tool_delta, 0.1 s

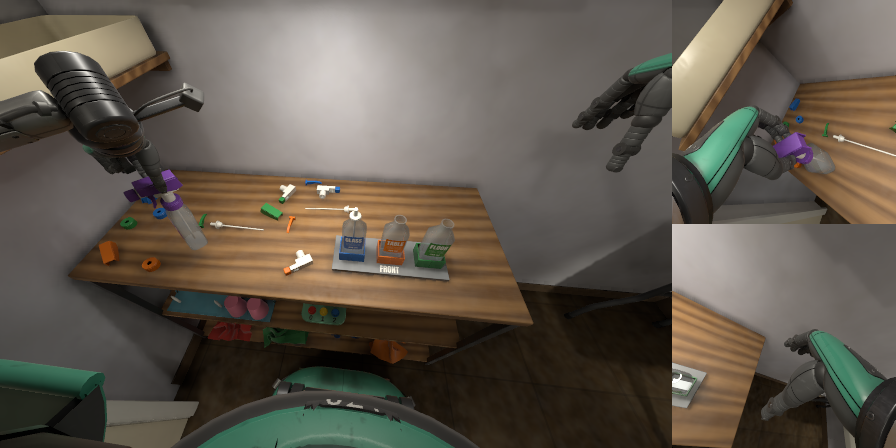R 396 190 310, 0 100 0, 28 0 96, 96, tips 15 -12 123, 21 106 124, 4 106 125, -13 107 122, -28 104 102. L -345 278 331, -15 99 2, 71 13 -69, 21, tips 15 -27 124, 24 -63 125, 6 -63 125, -10 -42 56, -22 -42 51. Base. Camera 545, -1 78 62, 100 1 0

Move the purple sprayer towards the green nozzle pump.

R500501500t500500500 L546466502501499504485t502479493i498512496m500510496r500500500l500500500 B500500500
